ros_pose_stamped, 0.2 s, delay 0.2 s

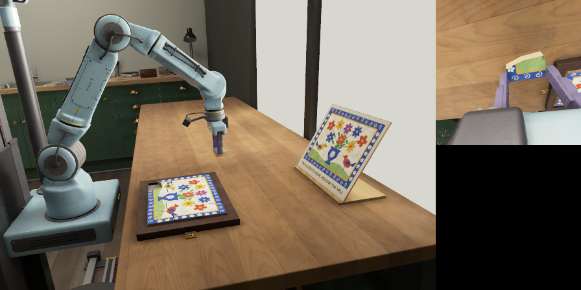R 540 9 71, 0 0 -100, 1 -100 0, 57. Base. Camera 359 -998 397, 17 94 -30, 98 -20 -5
pose: {position: {x: 0.5404, y: 0.0088, z: 0.0711}, orientation: {x: 1.000, y: 0.006, z: 0.001, w: 0.000}}
gripper: {position: 0.0566}
base: {forward: 0.0000, left: 0.0000, turn_left: 0.000}

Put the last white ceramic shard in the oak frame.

pose: {position: {x: 0.4449, y: -0.0463, z: 0.0708}, orientation: {x: 1.000, y: 0.007, z: -0.001, w: 0.001}}
gripper: {position: 0.0512}
base: {forward: 0.0000, left: -0.0001, turn_left: 0.000}
